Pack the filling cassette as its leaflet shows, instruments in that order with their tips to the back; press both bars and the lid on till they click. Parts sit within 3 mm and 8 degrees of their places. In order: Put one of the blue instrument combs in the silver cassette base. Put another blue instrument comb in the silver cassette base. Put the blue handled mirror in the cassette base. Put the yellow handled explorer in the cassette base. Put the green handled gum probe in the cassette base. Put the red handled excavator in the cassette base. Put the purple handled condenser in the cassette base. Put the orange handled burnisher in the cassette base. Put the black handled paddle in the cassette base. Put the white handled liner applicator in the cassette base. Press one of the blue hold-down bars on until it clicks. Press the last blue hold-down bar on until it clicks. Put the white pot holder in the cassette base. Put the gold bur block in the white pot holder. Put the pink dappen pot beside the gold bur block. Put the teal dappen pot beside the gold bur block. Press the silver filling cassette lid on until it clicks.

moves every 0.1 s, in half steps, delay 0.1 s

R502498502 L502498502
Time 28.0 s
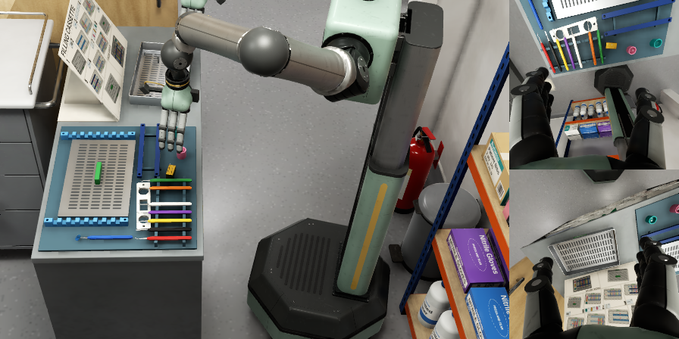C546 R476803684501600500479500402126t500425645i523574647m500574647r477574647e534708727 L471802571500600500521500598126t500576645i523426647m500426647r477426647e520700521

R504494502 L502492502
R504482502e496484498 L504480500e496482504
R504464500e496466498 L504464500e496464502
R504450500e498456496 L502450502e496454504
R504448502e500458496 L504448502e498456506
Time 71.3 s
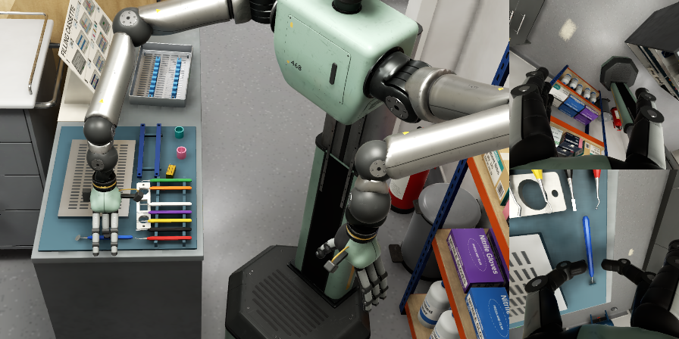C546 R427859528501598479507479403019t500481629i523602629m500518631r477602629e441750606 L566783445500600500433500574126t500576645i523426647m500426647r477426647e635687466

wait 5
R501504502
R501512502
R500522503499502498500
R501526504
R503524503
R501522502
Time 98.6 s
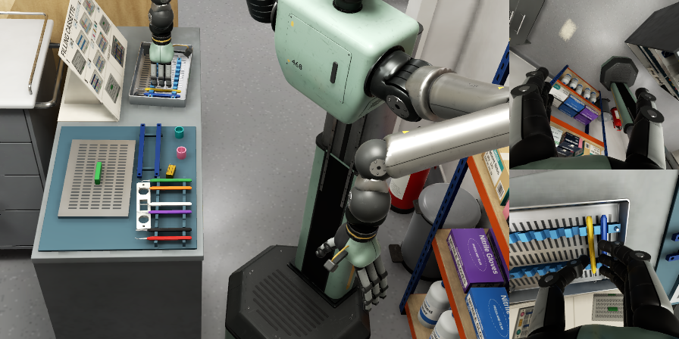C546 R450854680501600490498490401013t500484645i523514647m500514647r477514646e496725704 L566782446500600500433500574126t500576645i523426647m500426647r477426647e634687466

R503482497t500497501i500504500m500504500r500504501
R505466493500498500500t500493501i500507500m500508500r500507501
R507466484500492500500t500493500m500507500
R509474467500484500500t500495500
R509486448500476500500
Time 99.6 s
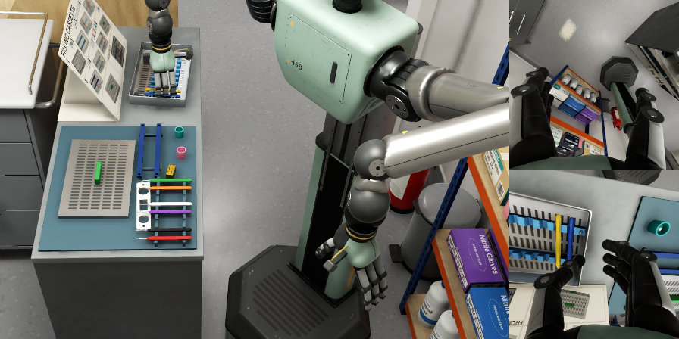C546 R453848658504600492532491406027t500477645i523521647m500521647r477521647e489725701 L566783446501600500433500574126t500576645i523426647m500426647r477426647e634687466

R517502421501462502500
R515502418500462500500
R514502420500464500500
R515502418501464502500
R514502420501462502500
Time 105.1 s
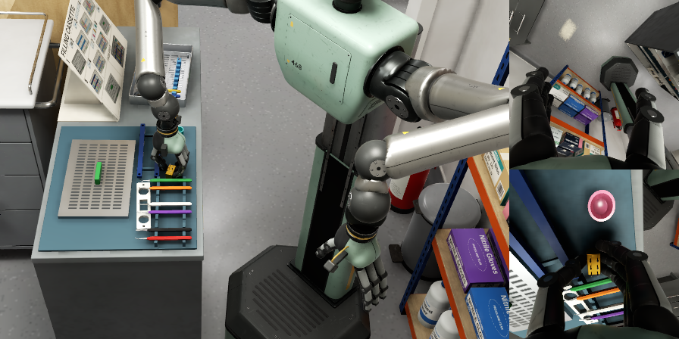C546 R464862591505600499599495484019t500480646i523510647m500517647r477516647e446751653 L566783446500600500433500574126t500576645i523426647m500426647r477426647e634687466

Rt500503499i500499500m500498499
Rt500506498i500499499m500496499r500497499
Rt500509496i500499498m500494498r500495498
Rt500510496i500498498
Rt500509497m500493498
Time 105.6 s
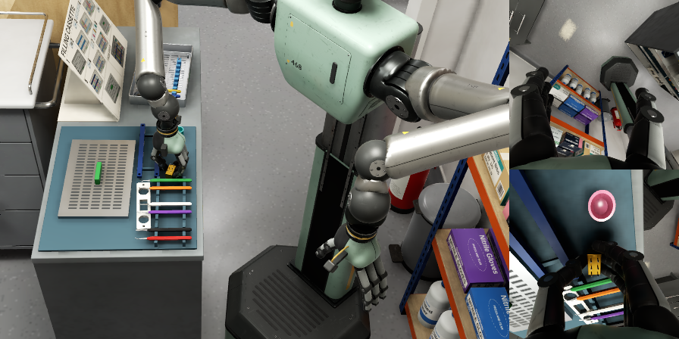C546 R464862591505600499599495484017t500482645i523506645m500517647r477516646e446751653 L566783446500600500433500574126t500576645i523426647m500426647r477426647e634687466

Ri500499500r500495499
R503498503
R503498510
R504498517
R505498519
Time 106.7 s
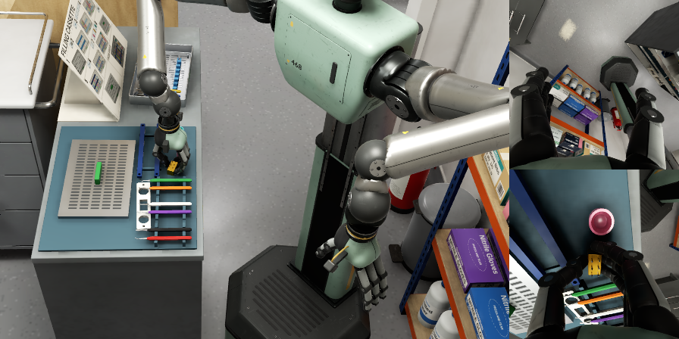C546 R465862595505600499599495484017t500483645i523504645m500517647r477515647e447750656 L566783445500600500433500574126t500576645i523426647m500426647r477426647e634687466

Rt500502499m500498499r500499499
Rt500499500m500501500r500501500
Ri500501500
Rt500499500i500502500m500501500r500501500
Rt500499500m500501500r500501500
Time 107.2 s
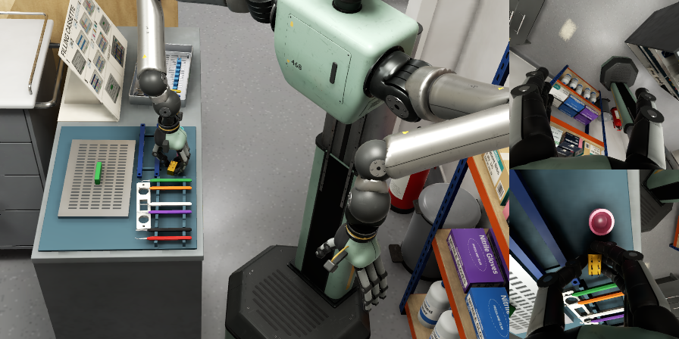C546 R465862595505600499599495484020t500481645i523505645m500519647r477517647e447750656 L566783446500600500433500574126t500576645i523426647m500426647r477426647e634687466

Rt500497500i500504500m500503500r500503500
Rt500494500i500509501m500505500r500505500
Ri500513501m500503499r500504500
Rt500497500i500512501m500501499
Rt500499500i500508501
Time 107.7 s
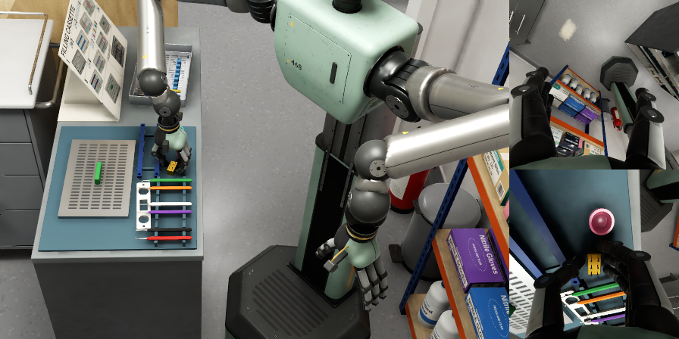C546 R465862595505600499599495484029t500476645i523517646m500522647r477521647e447750656 L566783446500600500433500574126t500576645i523426647m500426647r477426647e634687466

Rt500501500m500499500
R501498502
R501488502i500501500
R501474502
R501460502
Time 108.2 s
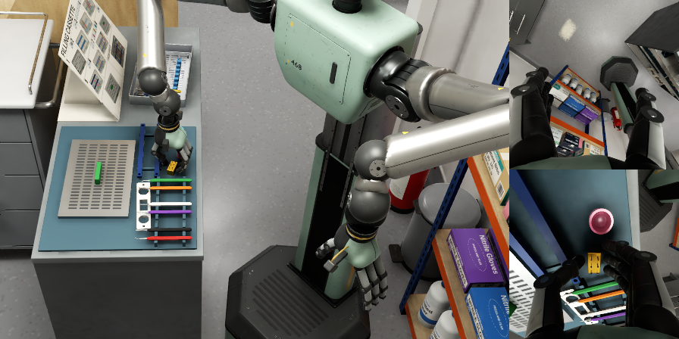C546 R465859595505600499599495484027t500477645i523521646m500522647r477522647e447749657 L566783446500600500433500574126t500576645i523426647m500426647r477426647e634687466

R501452502
R501460502
R503472503
R501486502
hold
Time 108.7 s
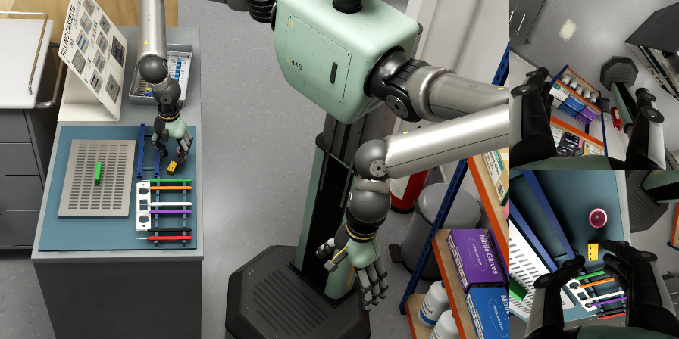C546 R465851595505600499599495484027t500477645i523521646m500522647r477522647e448745660 L566783446500600500433500574126t500576645i523426647m500426647r477426647e634687466

hold
R502500499500508500500t500503500i500497500m500497500r500496500
R502500493499518498500t500505500i500495500m500495500r500494500
R503500487499530498500m500495500
R501502486500542497500t500505500i500495500m500495500r500496500
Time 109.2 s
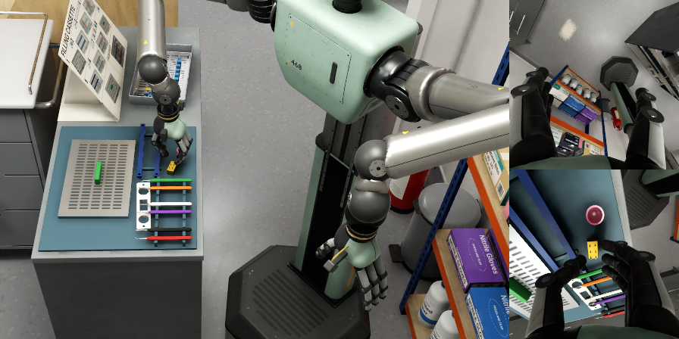C546 R465851593506600498596494471020t500480645i523517646m500518647r477517647e447746659 L566783446500600500433500574126t500576645i523426647m500426647r477426647e634687466

R500504482500550497500t500502500i500499500m500499500e493502485
R499504477497554497500t500506498i500497499m500497499r500496499e494502484
R501504476496558498500t500501500i500501500m500499500r500499500
R503504479499558498500t500503499i500499500m500498500r500498499
R502502477499558498500t500499501m500500501r500501500
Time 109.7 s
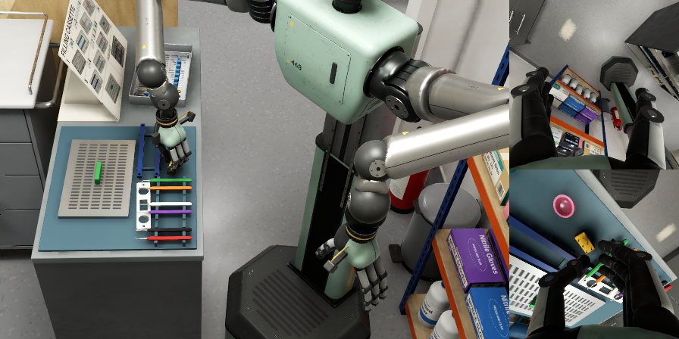C546 R465853587506600494569492428013t500484644i523515646m500515646r477514646e446747656 L566783446500600500433500574126t500576645i523426647m500426647r477426647e634687466

R501502479496558498500
R502504477496558498500
R502504480497556500500
R502504480497552500500
R502502483497542500500
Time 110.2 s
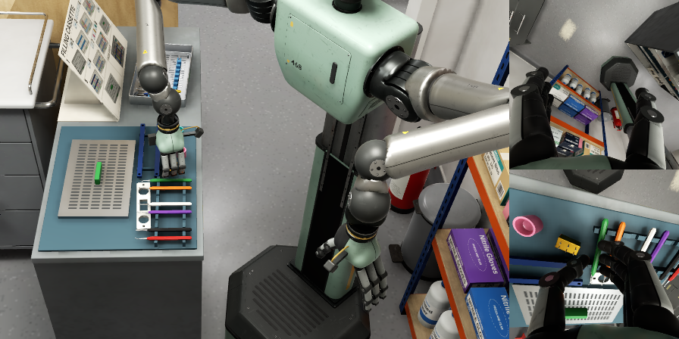C546 R465854581503599490523489403014t500483645i523514646m500515647r477514646e446750653 L566783446500600500433500574126t500576645i523426647m500426647r477426647e634687466

R503502487497530500500e495500488
R502500493497520500500
R502498499500510500500
hold
hold
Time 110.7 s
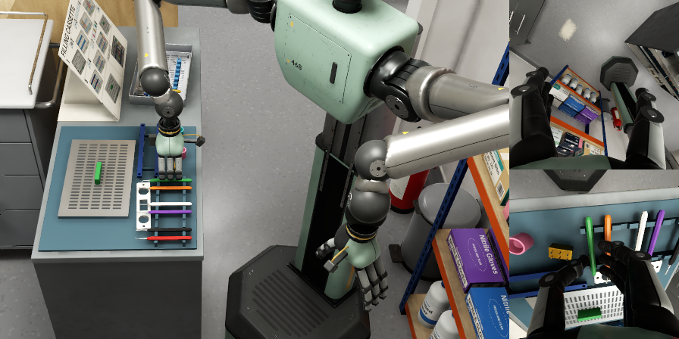C546 R465854579501599489507489401014t500483645i523514646m500515647r477515646e445750652 L566783446500600500433500574126t500576645i523426647m500426647r477426647e634687466

hold
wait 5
R501508502
R501518502
R501524502
R500526500
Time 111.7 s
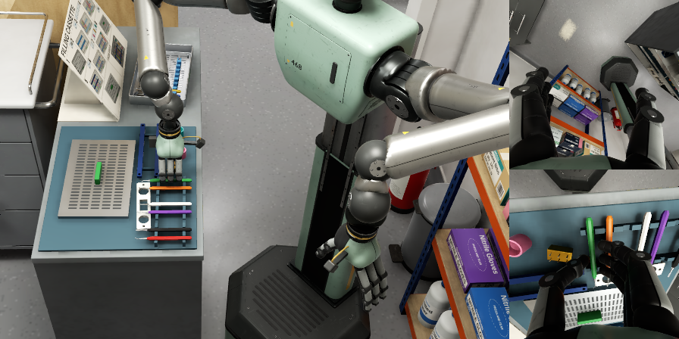C546 R465857579501599489507489401014t500483645i523514646m500515647r477515646e445752651 L566783446500600500433500574126t500576645i523426647m500426647r477426647e634687466

R501522502
R501516502498500501500
hold
hold
hold
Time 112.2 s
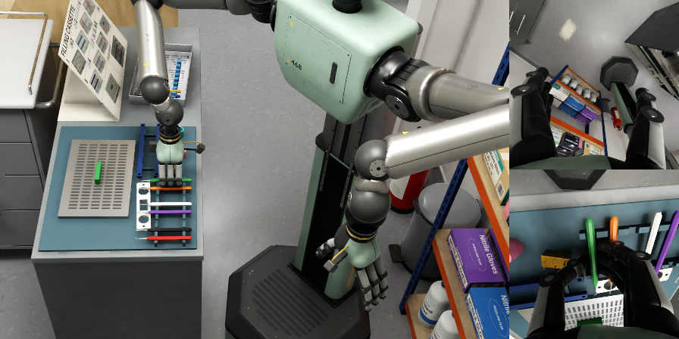C546 R465861579501599488507488401013t500483645i523514646m500514647r477514646e445754650 L566783446500600500433500574126t500576645i523426647m500426647r477426647e634687466

Rt500502500i500499500m500498500r500499500
Rt500505500i500496500m500494500r500496500
Rt500505500
Rt500505500i500496500m500494499r500495500
Rt500500499i500496500m500499499r500495500
Rt500502499i500499500m500497499r500499500
Rt500507497i500499499m500496498r500499499
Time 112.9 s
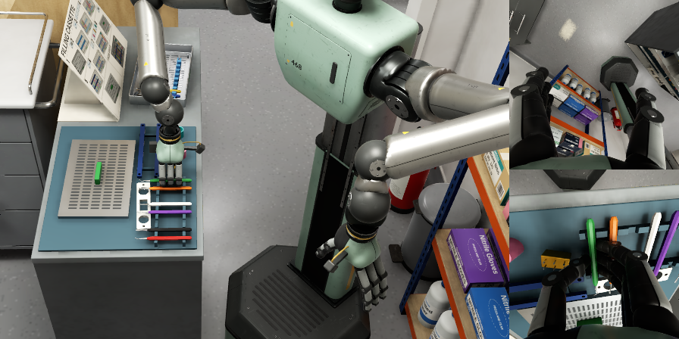C546 R465861579501599488507488401008t500485646i523511647m500511647r477510647e445754650 L566783446500600500433500574126t500576645i523426647m500426647r477426647e634687466

Rt500512495i500497498m500494498r500498498
R501498504t500513495i500496498m500493498r500496498
R501484504i500495498r500495498
R501468507m500492497
R498456520
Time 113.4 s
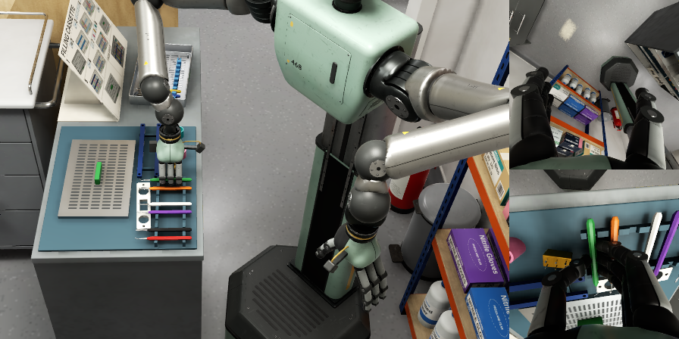C546 R465859579501599488507488401005t500488645i523511646m500510647r477511646e446752652 L566783446500600500433500574126t500576645i523426647m500426647r477426647e634687466

R496454539
R491468567500502500500
R489486590
R488496604500502500500
R486498608
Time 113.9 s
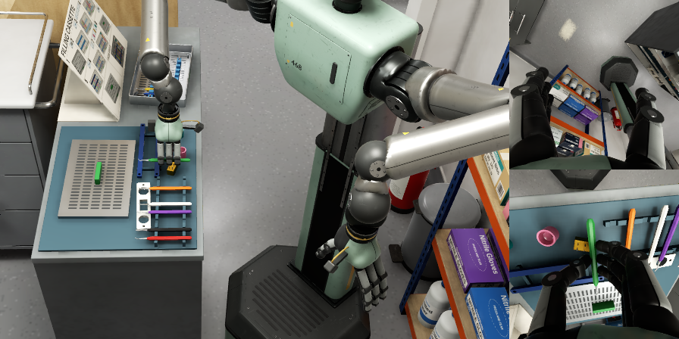C546 R463851595501599488506488401005t500487645i523511646m500510647r477511646e454743671 L566783446500600500433500574126t500576645i523426647m500426647r477426647e635687466

R486500611500504500500
R486500611
R486500608500502500500
R487498610500502500500e567456559
R487498610500502500500e568462550
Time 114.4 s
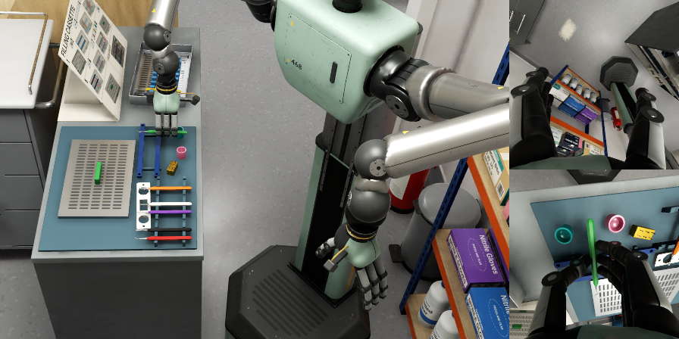C546 R459851625500599488503488401005t500487645i523511646m500510647r477511646e472730691 L566783446500600500433500574126t500576645i523426647m500426647r477426647e634687466

R486498608500502500500
R487500610500502500500
R486500608500504500500
R484500609
R487498610500502500500e541480518
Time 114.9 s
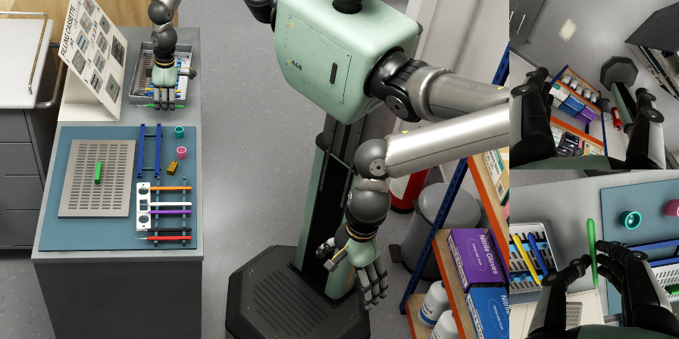C546 R454851654500599488501488401005t500487645i523511646m500510647r477511646e486720699 L566782446500600500433500574126t500576645i523426647m500426647r477426647e634688466

R489498608500502500500
R489500605
R490502594501502502500
R490504576
R494512549500502500500
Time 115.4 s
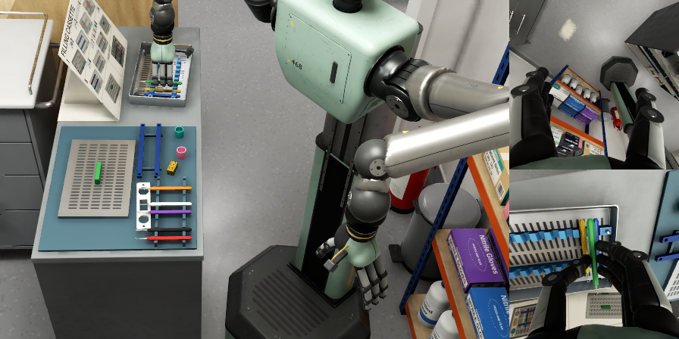C546 R451852681500599488499488401005t500487645i523511646m500510647r477511646e492717701 L566782446500600500433500574126t500576645i523426647m500426647r477426647e634687466

R498518523
R501514507
R503504503501500502500
hold
hold
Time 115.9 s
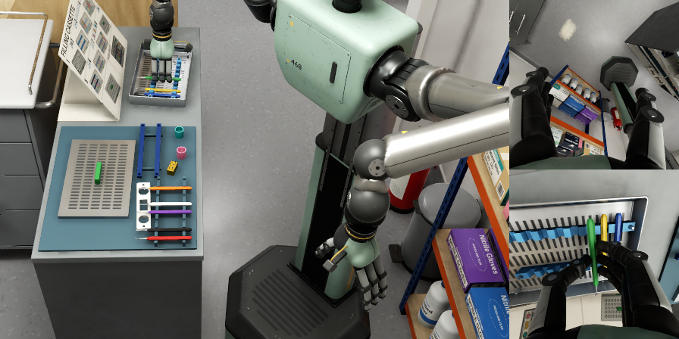C546 R450855686500599488499488401005t500487645i523511646m500510647r477511646e490719701 L566782446501600500433500574126t500576645i523426647m500426647r477426647e634687466

hold
hold
R502498499
R502498496
hold
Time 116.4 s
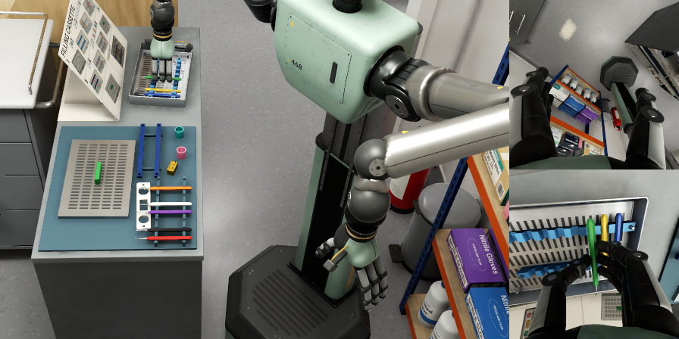C546 R450855686500599488499488401005t500487645i523511646m500510647r477511646e490719701 L566783446500600500433500574126t500576645i523426647m500426647r477426647e634687466

hold
hold
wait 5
R501508502
R503516503499502498500
R501520502
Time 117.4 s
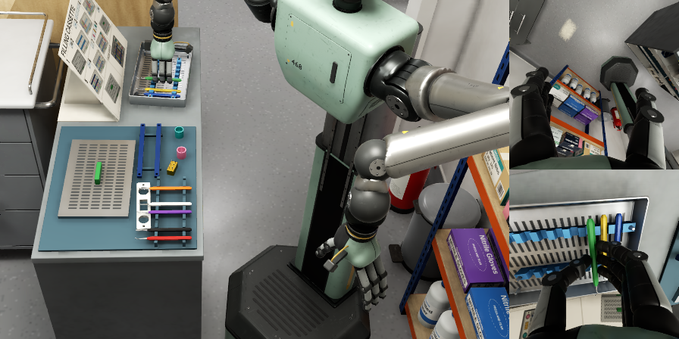C546 R450857686500599488498488401005t500487645i523511646m500510647r477511646e489720700 L566783446500600500433500574126t500576645i523426647m500426647r477426647e634687466

R501522502
R501520502t500510496
R504514502
R504506499
hold
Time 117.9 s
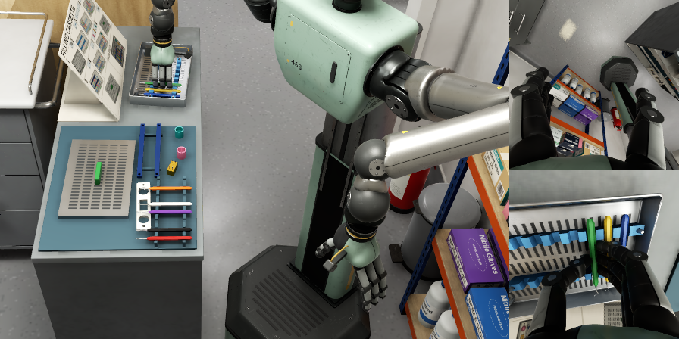C546 R450861686501599488498488401005t500487645i523511646m500510647r477511646e486722699 L566782446500600500433500574126t500576645i523426647m500426647r477426647e634687466

hold
Rt500505498i500497499m500496498r500497499
Rt500501500i500499500m500499500r500499500
Rt500499500i500501500m500501500r500501500
hold
Rt500499500i500502500m500501500r500502500
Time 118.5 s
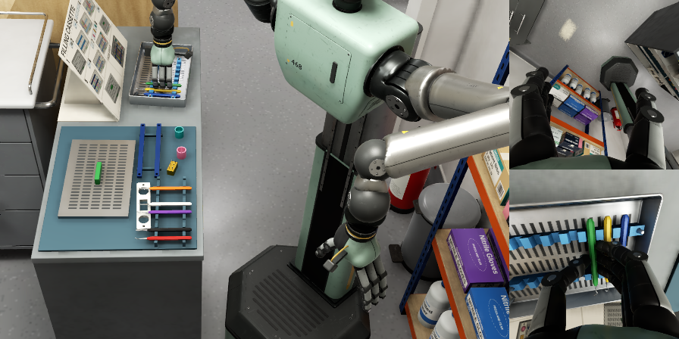C546 R450861686501599488498488401008t500486646i523512646m500511647r477511646e486722699 L566782446500600500433500574126t500576645i523426647m500426647r477426647e634687466

Rt500499499m500502500r500502500
Rt500498499i500502500m500502500r500503500
Rr500503500
Rt500499500r500503500
hold
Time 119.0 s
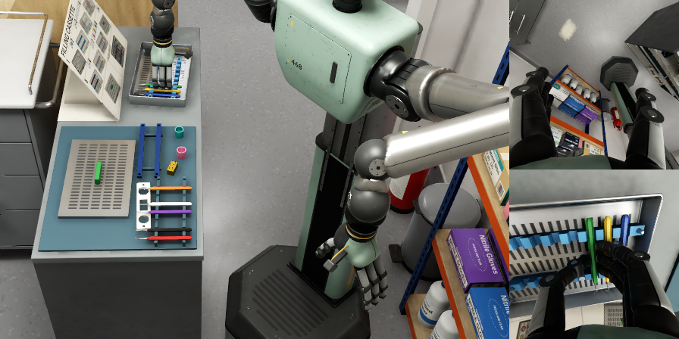C546 R450861686501599488498488401011t500484645i523514646m500513647r477514646e486722699 L566782446500600500433500574126t500576645i523426647m500426647r477426647e634687466

R503490500r500502500
R502476499m500502500
R502462490m500503500r500500501e527484511
R507454474m500502499r500499500
R509460451m500501499r500499500
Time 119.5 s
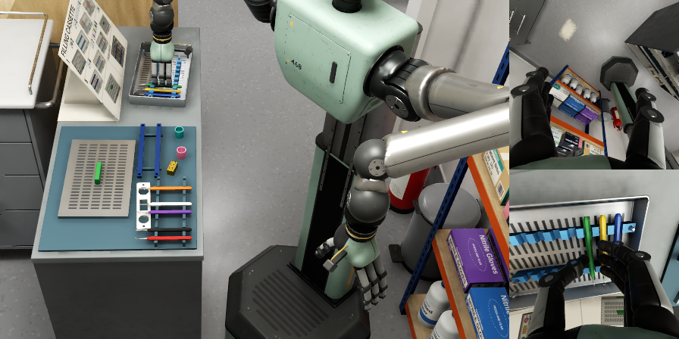C546 R450854684500599488498488401014t500483645i523514646m500515647r477515647e491719701 L566782446501600500433500574126t500576645i523426647m500426647r477426647e634687466

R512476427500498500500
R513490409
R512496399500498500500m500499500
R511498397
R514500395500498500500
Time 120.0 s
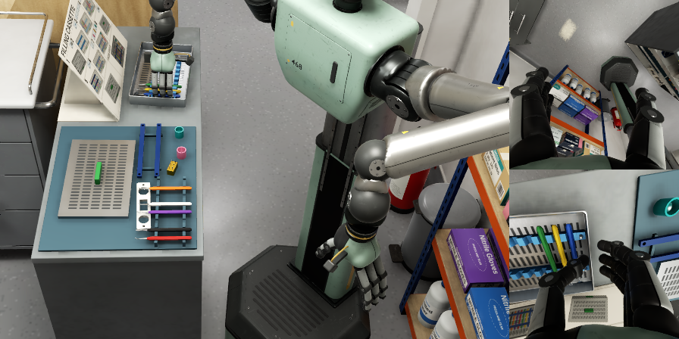C546 R453851659500599488499488401013t500483645i523514646m500515646r477515646e487720699 L566783446501600500433500574126t500576645i523426647m500426647r477426647e634687466

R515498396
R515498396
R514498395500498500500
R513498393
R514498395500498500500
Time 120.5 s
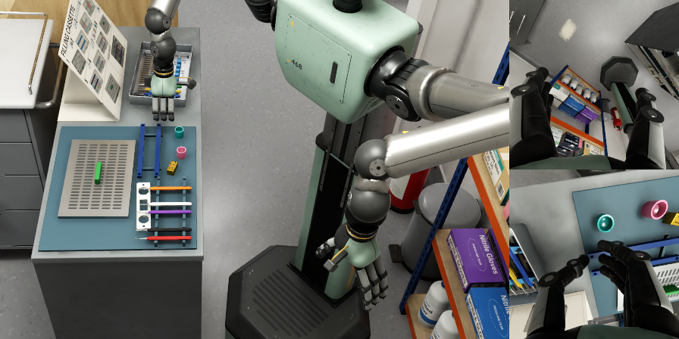C546 R456851631500599488501488401013t500484645i523514646m500514646r477515646e473729692 L566782446500600500433500574126t500576645i523426647m500426647r477426647e634687466

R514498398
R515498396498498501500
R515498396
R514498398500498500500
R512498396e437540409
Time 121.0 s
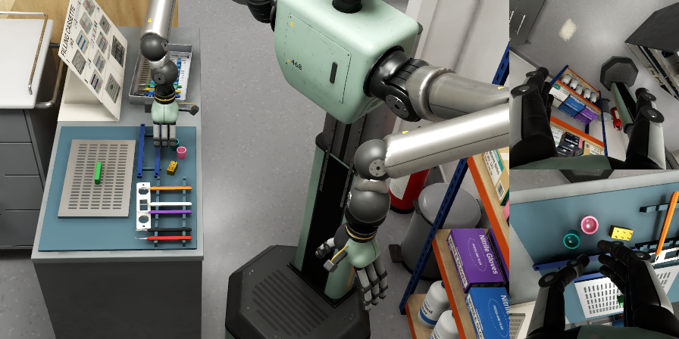C546 R459851603500599488502488401013t500484645i523514646m500514646r477515646e457741675 L566783446500600500433500574126t500576645i523426647m500426647r477426647e634687466

R514498395500498500500e441534404
R512498396e450534399
R515498396500498500500e457532395
R516498398e465528392
R515498399500498500500e472524391
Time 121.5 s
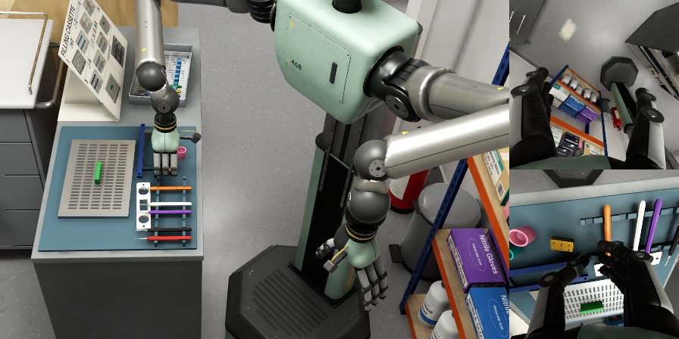C546 R462851574500599488504488401013t500484645i523514646m500514646r477515646e444750648 L566783445500600500433500574126t500576645i523426647m500426647r477426647e634687466

R515498396
R514496398500498500500
R512498396
R514498398
R515498399498498501500
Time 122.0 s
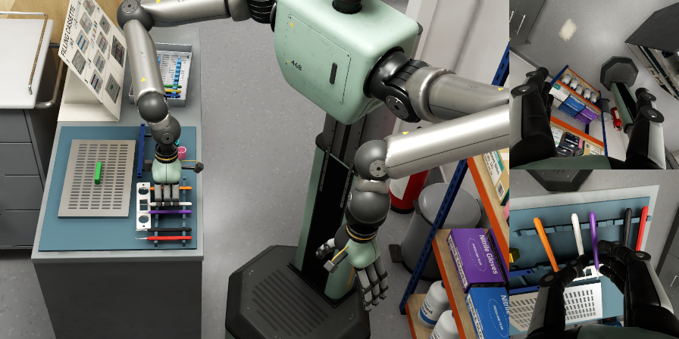C546 R466851546501599489505489401013t500484645i523514646m500514646r477515646e441755619 L566783445500600500433500574126t500576645i523426647m500426647r477426647e635688466

R513498406
R510502424500498500500e514502420
R506508445e514502439
R504516471
R504518492
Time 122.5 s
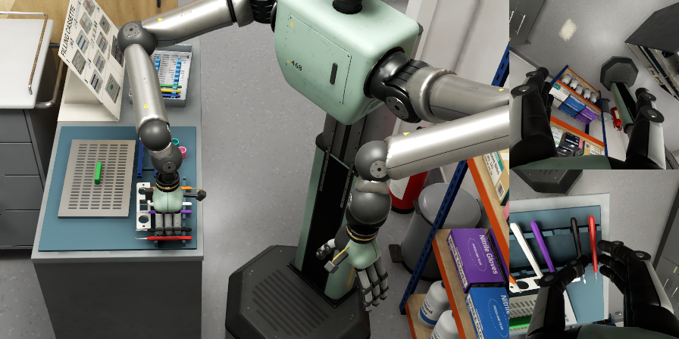C546 R468853527501599489507489401013t500484645i523514646m500514646r477515646e444757600 L567783445500600500433500574126t500576645i523426647m500426647r477426647e635687466

hold
R500500503
hold
hold
hold
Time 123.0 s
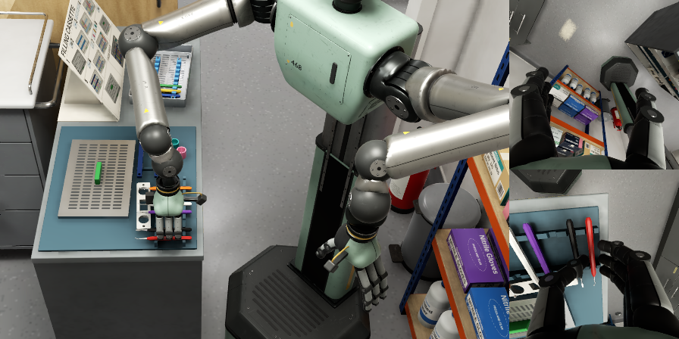C546 R468855526501599489507489401013t500484645i523514646m500514646r477515646e445758600 L567783445500600500433500574126t500576645i523426647m500426647r477426647e635687466

hold
R498498504
hold
hold
hold
hold
